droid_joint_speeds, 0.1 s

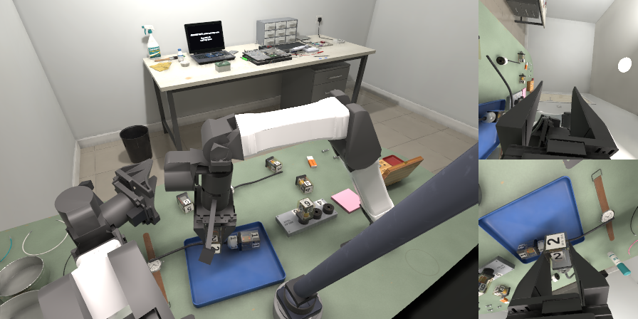R joints 74 30 66 78 100 93, 162 119 121, 19 6 -98, 31 94 12, 34. L joints -13 -36 167 -50 15 -88, 335 205 224, 46 -89 4, -11 -1 99, 52. Camera -203 212 611, 74 -33 -59, -42 -91 -2

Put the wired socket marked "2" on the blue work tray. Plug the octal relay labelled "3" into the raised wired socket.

[0.21, 0.44, -0.13, 0.07, 0.24, 0.37, 0.68, 0.00, 0.00, 0.00, 0.00, 0.00, 0.00, 0.31]
